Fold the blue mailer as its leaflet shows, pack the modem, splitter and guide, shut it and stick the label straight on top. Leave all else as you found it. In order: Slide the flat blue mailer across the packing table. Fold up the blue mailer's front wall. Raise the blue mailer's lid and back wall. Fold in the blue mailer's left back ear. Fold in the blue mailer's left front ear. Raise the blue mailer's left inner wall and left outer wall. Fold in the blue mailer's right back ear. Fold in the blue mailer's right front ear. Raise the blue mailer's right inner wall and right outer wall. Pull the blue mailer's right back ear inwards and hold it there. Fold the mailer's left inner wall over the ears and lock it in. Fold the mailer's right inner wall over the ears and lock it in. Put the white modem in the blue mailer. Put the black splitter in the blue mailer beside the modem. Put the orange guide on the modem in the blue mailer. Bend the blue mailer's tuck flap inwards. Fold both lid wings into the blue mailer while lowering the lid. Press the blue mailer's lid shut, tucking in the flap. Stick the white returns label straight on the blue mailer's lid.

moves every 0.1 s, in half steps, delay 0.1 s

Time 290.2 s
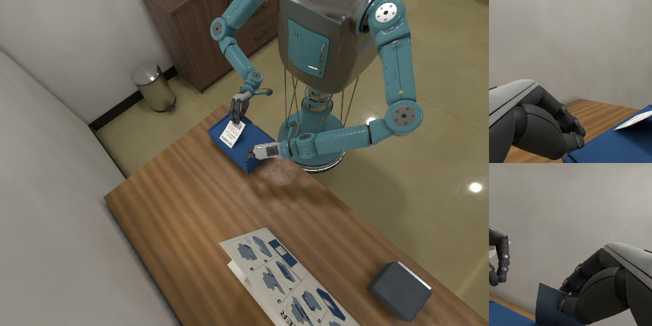C562 R463709402480547414460416463000t516542623i521553625m504552624e447685512 L475712367441573535580547538000t514459624i522450625m504451625e591667360

R503508503e501502498 L479494514476530490500
R503508503 L480498516478530489500
R505508503 L480496516478530489500
R505508503 L480496516476530490500
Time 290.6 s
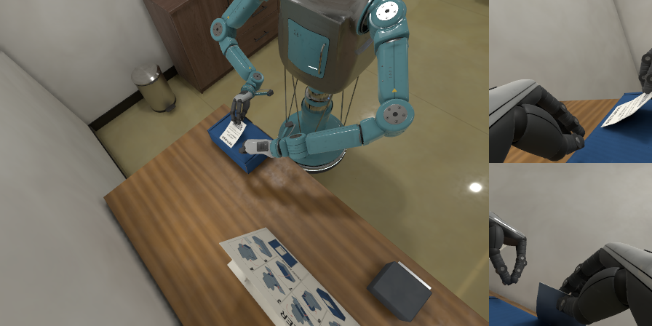C562 R463711403480547414460416463000t516542623i521553625m504552624e448685512 L471711370455583533589544511000t515459624i521449625m505451625e584664359

R505508505 L479496514476530490500
R504508505 L479496514476528488500
R503508503 L480496516476528488500
R503508503 L480496518476530490500t500498499
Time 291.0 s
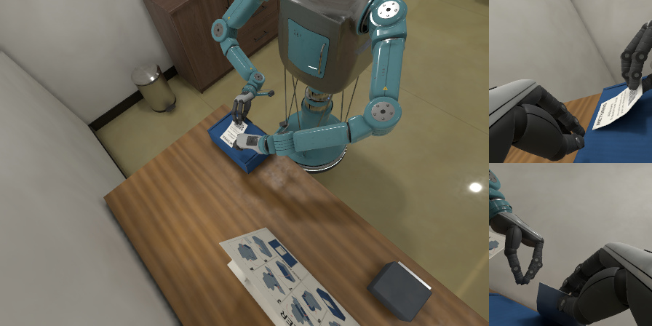C562 R464712403480547414460416463000t516542623i521553625m504552624e448686512 L467711373468591526592536484000t515459624i521449625m505451625e574661360

R505510503 L480496518478530489500
R505510505 L480496516476530490500
R504508505 L480496516476530490500e443474512
R503506503 L481496515478528489500
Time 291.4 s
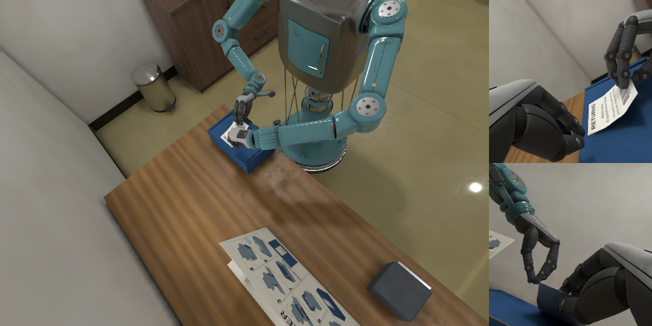C562 R465714404480547414460416463000t516542623i521553625m504552624e449687513 L463710377480597515588525458000t515459624i521449625m505451624e564658361

L488498510486516494500
R502502499 L495502505495506497500
L500500500
hold
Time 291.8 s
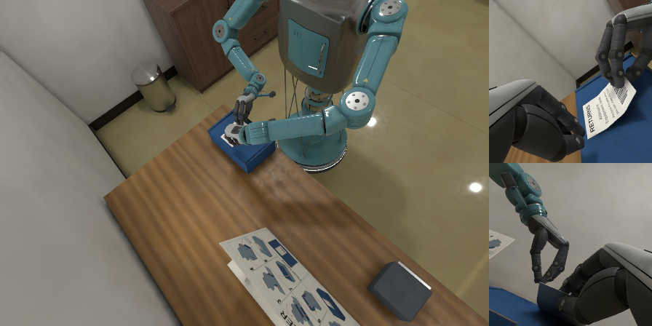C562 R465715404480547414460416463000t516542623i521553625m504552624e450688513 L461710378485598509583517448000t514459624i521449625m505451624e557655363

L497500503
L482506524
L465512547
L456514558
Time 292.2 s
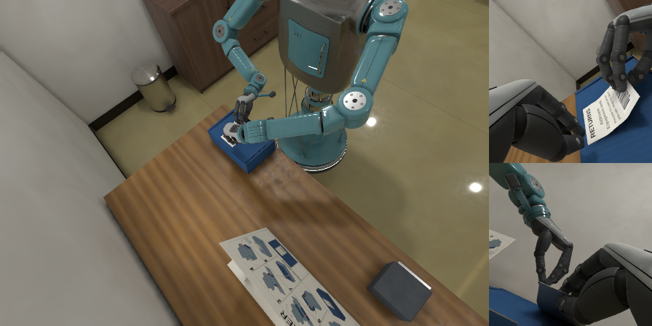C562 R466715404480547414460416463000t516542623i521553625m504552624e450688513 L459711382485598509583517448000t514459624i521449625m505451624e555655364

L457516553
L474526532
L491536513
R500500500t502508497i499493497 L500534500
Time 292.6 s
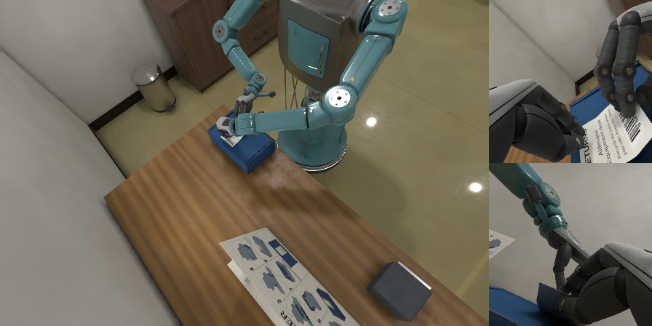C562 R465715405480547414460416463000t516542623i521553625m504552624e450688513 L452716391486599509583517448000t514459624i521449625m505451624e547657369

L500528500t501497499e497510505
L500522500
L502522499t501491497i499506498m500502499
L501522502t502478490i498516493m500507496
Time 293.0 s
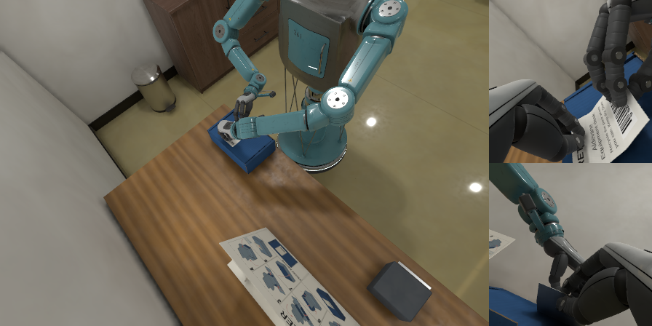C562 R466715404480547414460416463000t516541623i521552625m504552624e449688513 L452719390485598509584518448000t515458623i521449625m505451624e546660371

L501522502t504467482i497524487m500511494
Lt505468481i498525486m501511494
hold
Rt501507498i500495498m500496498
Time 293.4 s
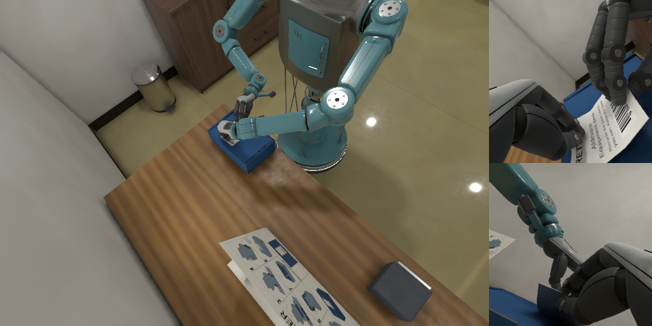C562 R466715405480547414460416463000t516541623i521552625m504552624e449688513 L451720390484598509583518448000t514454622i521450625m504453623e546660371

Rt500502499i500498499m500499499 Lt506470482
Rt500499500i500501500m500501500
Rt500499500m500501500 Lt507469483i498524487
Rt500498500i500502500m500502500
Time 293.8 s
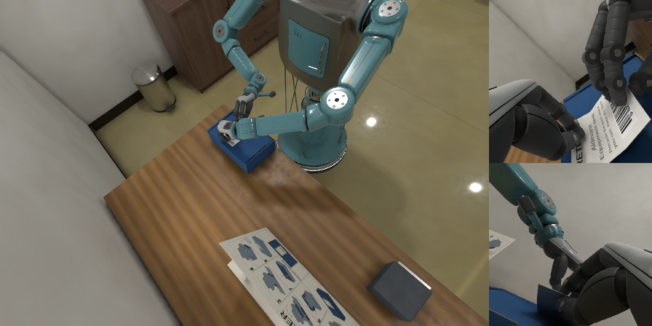C562 R466715405480547414460416463000t515540623i521553625m504553624e449688513 L451720391484598510583518448000t513453621i521451625m503454623e546660371

Rt500498500i500503500m500503500
Rt500493500i500507500m500506500 Lt507470482
Rt500488500i500510500m500509501 Lt505482491i498516492m502504498
Rt500487500m500508501
